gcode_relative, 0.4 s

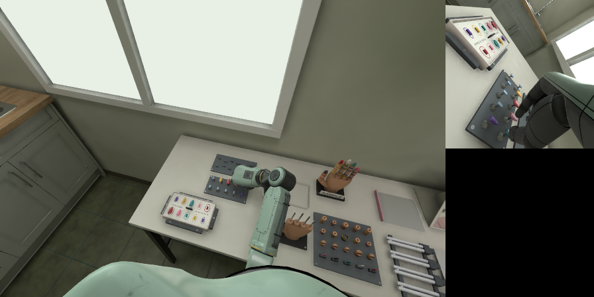R 503 302 66, 30 21 -93, -35 93 10, 8, tips 19 37 148, 21 75 150, 8 52 89, -13 48 79. Base. Head 41 49. Camera 89 51 847, 50 44 -75, 66 -75 0

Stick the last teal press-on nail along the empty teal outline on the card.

G91 G1 X11.4 Y-6.3 Z-1.8 A0.2 B-1.2 C0.1 S8.5
